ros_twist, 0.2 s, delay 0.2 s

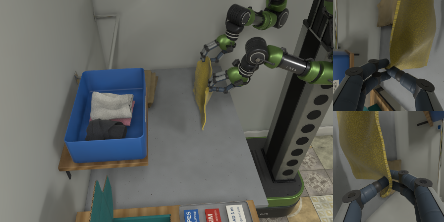R 380 -48 288, 79 15 -59, 60 1 80, 0, tips 0 -6 141, 12 7 144, -12 8 144. L 379 158 287, 78 -21 -59, -60 0 -80, 0, tips 0 5 141, 12 -7 145, -12 -1 143. Base. Camera 574 1041 1001, -1 -73 -68, -100 4 -3

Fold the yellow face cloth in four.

right_twist: {linear: {x: -0.023, y: -0.004, z: -0.034}, angular: {x: 0.00, y: 0.00, z: 0.00}}
right_gripper: {position: 0.000}
right_thumb: {thumb_x: 0.000, thumb_y: 0.000, thumb_z: 0.000}
right_index: {index_x: 0.000, index_y: 0.000, index_z: 0.000}
right_middle: {middle_x: 0.000, middle_y: 0.000, middle_z: 0.000}
left_twist: {linear: {x: -0.022, y: 0.005, z: -0.019}, angular: {x: 0.00, y: 0.00, z: 0.00}}
left_gripper: {position: 0.000}
left_thumb: {thumb_x: 0.000, thumb_y: 0.000, thumb_z: 0.000}
left_index: {index_x: 0.000, index_y: 0.000, index_z: 0.000}
left_middle: {middle_x: 0.000, middle_y: 0.000, middle_z: 0.000}
cmd_vel: {linear: {x: 0.000, y: 0.000}, angular: {z: 0.00}}
